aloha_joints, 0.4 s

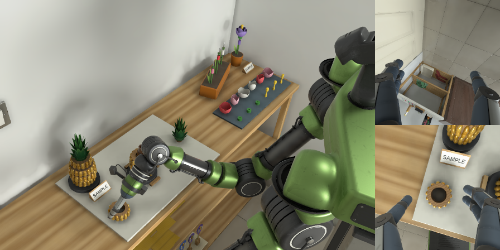R joints -33 26 95 -153 83 -68, 599 138 883, 42 5 -91, 13 -99 0, 100, tips 0 -60 145, 12 58 147, -12 58 147. L joints 41 37 78 -30 -115 -47, 532 686 871, 33 34 -88, -94 6 -33, 126, tips 0 75 145, 12 -74 147, -12 -74 147. Torso joints 518. Camera 109 805 1953, 29 -69 -67, -90 -44 7
[0.714, 0.649, 1.356, -0.531, -2.015, -0.820, 1.00, 0.000, 0.075, 0.145, 0.012, -0.074, 0.147, -0.012, -0.074, 0.147, -0.567, 0.459, 1.661, -2.675, 1.452, -1.193, 0.80, 0.000, -0.060, 0.145, 0.012, 0.058, 0.147, -0.012, 0.058, 0.147, 0.518]

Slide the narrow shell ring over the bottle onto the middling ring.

[0.714, 0.649, 1.356, -0.531, -2.015, -0.820, 1.00, 0.000, 0.075, 0.145, 0.012, -0.074, 0.147, -0.012, -0.074, 0.147, -0.564, 0.417, 1.602, -2.665, 1.362, -1.243, 0.68, 0.000, -0.051, 0.145, 0.012, 0.051, 0.147, -0.012, 0.050, 0.147, 0.518]
